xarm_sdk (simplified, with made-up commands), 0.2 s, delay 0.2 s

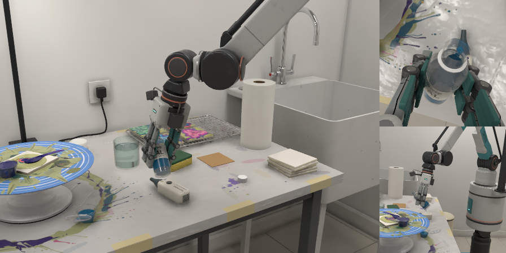R 555 452 115, 18 19 -96, -4 -98 -20, 40. Camera -336 911 534, 80 -50 -32, -53 -85 0
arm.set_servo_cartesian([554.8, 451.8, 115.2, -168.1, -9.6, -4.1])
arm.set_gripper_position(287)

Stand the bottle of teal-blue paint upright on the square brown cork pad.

arm.set_servo_cartesian([600.4, 349.5, 120.1, -174.9, -24.6, -14.8])
arm.set_gripper_position(269)
